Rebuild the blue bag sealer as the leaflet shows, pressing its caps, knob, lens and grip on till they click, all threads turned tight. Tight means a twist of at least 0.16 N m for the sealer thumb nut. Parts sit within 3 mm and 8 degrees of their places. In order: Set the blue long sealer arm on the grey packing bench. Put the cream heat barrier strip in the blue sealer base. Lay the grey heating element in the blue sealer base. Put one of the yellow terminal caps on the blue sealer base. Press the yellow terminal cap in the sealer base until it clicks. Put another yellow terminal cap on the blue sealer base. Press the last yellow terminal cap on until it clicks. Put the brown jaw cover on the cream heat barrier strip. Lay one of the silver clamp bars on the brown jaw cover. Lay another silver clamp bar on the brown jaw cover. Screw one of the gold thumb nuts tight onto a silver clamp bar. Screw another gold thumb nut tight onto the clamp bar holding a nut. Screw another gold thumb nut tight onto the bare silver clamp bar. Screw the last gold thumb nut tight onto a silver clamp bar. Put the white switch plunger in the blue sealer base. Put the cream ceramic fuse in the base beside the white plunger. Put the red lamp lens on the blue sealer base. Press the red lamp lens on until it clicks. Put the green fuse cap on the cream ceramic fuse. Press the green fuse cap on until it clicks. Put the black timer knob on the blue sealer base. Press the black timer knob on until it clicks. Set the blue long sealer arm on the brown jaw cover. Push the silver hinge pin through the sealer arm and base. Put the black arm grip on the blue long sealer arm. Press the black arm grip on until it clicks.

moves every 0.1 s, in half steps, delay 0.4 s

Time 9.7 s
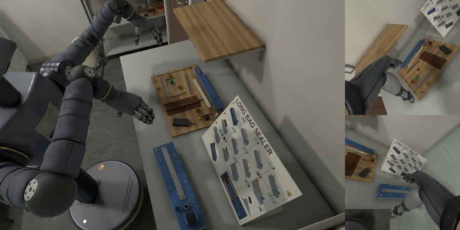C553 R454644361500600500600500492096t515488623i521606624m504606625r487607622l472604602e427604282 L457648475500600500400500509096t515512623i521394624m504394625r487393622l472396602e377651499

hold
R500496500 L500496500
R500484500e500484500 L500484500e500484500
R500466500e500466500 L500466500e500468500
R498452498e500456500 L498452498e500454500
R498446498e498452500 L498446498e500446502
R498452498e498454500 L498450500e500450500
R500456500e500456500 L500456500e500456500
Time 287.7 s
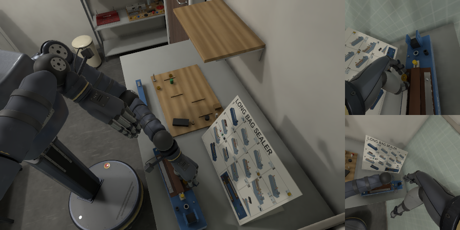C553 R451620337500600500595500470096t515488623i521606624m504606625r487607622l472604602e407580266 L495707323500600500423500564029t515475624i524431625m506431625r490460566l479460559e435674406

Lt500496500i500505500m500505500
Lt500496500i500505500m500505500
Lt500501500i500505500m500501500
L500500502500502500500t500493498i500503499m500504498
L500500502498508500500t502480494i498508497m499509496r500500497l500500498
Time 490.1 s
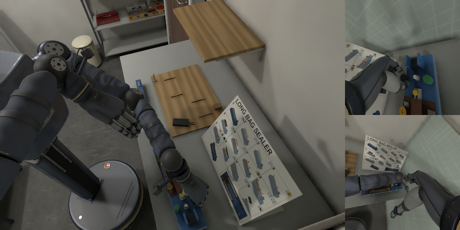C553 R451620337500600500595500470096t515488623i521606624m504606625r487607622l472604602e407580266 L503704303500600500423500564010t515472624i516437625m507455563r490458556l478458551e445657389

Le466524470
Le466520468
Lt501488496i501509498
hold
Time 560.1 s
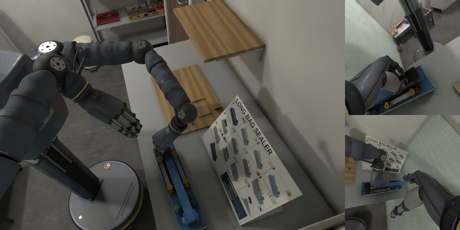C553 R450620337500600500595500470096t515488623i521606624m504606625r487607622l472604602e407580266 L474692355500600500594500534002t517465622i517440623m507457574r490460566l478461559e459623423

L502544502t497517503i497482503
L503546503t497519503i497480503
Lt496520503i496479503
Lt496521503i496477503
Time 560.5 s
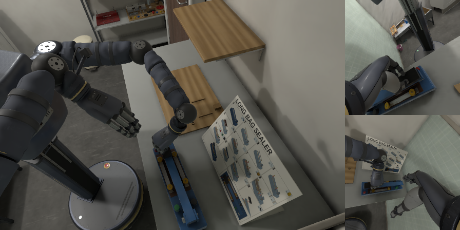C553 R450620337500600500595500470096t515488623i521606624m504606625r487607622l472604602e407580266 L474693355501600499594499534005t516468623i516440623m506457574r490460566l478461560e459623422

L503548505t496523503i496475503
Lt496524503i496474503
Li496472503
Lt495524503i496471503
Lt495524502i496470502
L505544505t495528501i496466501
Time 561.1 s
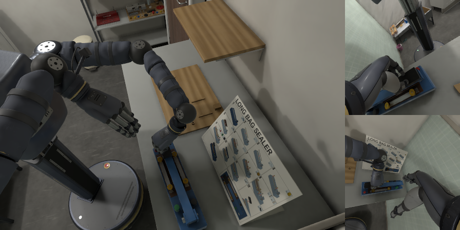C553 R449620337501600500595500470096t515488623i521606624m504606625r487607622l472604602e407580266 L474693355501600499594499534007t516469623i516438624m507457574r490460566l478461560e459623422

L505516503t495534500i497460499
L503490503t496532500i500483499
L509484504t496526499i502513501
L503486503t501494500i502520501
Lt503482501i501515500
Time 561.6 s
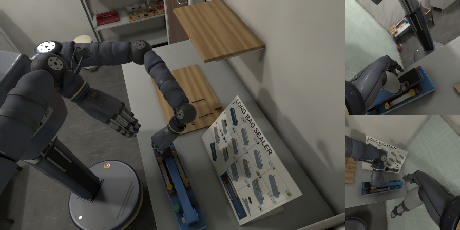C553 R449620337500600500595500470096t515488623i521606624m504606625r487607622l472604602e407580266 L473693355501600500594499534033t515480624i512407625m506457574r490460566l478461560e459623422

Lt503481501
Lt502489500
hold
hold
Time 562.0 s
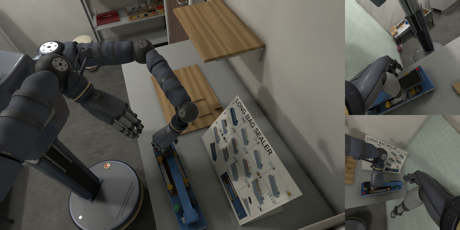C553 R451620337500600500595500470096t515488623i521606624m504606625r487607622l472604602e407580266 L475690355500600500594500534039t513493625i515422626m506457574r490460566l478461560e459623423

L502502500
L500502500
hold
hold
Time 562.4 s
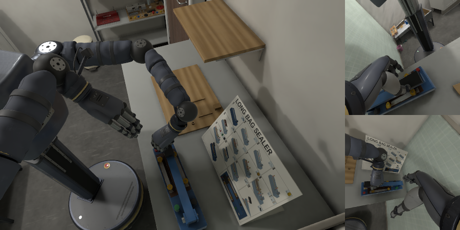C553 R451620337500600500595500470096t515488623i521606624m504606625r487607622l472604602e407580266 L475690355500600500594500534027t515482625i515424625m506457574r490460566l478461560e459623423

hold
L504504501t500503500i500498500
L508506502
L509506504t500502500
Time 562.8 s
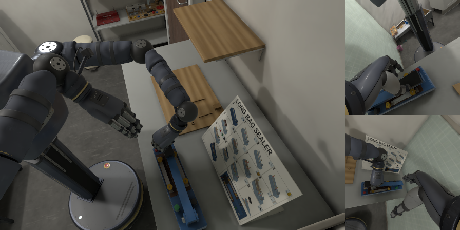C553 R450620337500600500595500470096t515488623i521606624m504606625r487607622l472604602e407580266 L475691355500600500594500534027t515482625i515424625m506457574r490460566l478461560e459623423

L509506504
L506510501
L502516500
L498516500
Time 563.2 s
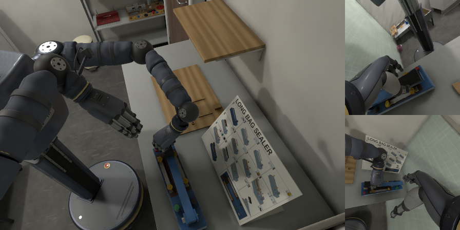C553 R451620337500600500595500470096t515488623i521606624m504606625r487607622l472604602e407580266 L476692356500600500594500534030t515485625i515422625m506457574r490460566l478461560e459623423

L496516499e501498496
L487510495e500496500
L479502491
L479500493
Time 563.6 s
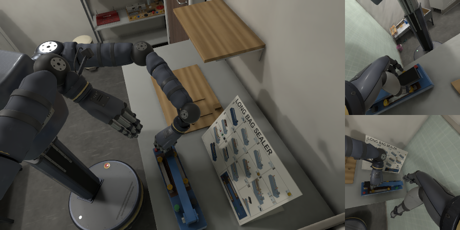C553 R451620337500600500595500470096t515488623i521606624m504606625r487607622l472604602e407580266 L477694356500600500594500534030t515485625i515422625m506457574r490460566l478461560e459625422

L486500497
hold
L500500500
L506498501t500498500
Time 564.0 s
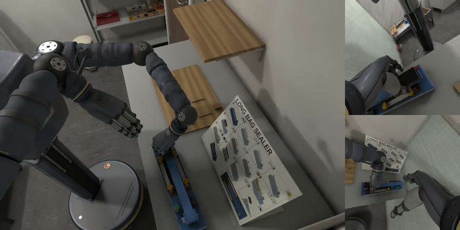C553 R451620337500600500595500470096t515488623i521606624m504606625r487607622l472604602e407580266 L473696355500600500594500534031t515486625i515422625m506457574r490460566l478461560e459624422

L508494502
L506486501t500499500
L504478501
L502476500t500501500
